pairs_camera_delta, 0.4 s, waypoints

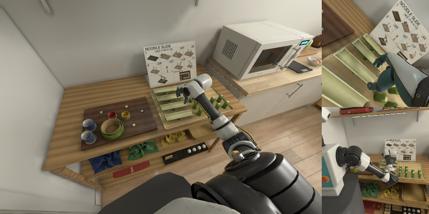R 134 -54 791, -1 66 76, -45 -68 58, 57, tips 15 11 124, 24 83 126, 7 83 126, -10 40 66, -22 39 59. Base. Head -29 47. Camera 1451, 1 -66 -75

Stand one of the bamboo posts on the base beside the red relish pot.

position x=+155 y=-27 z=+22 rotation rx=-0.6 ry=+16.7 rz=+19.7 grip=+1 thumb thumb_x=+0 thumb_y=+0 thumb_z=+0 index index_x=+0 index_y=+1 index_z=+0 middle middle_x=+0 middle_y=+0 middle_z=+0 ring ring_x=+0 ring_y=+0 ring_z=+0 little little_x=+0 little_y=+0 little_z=+0 | base forward=+0 left=+0 turn_left=+0.0
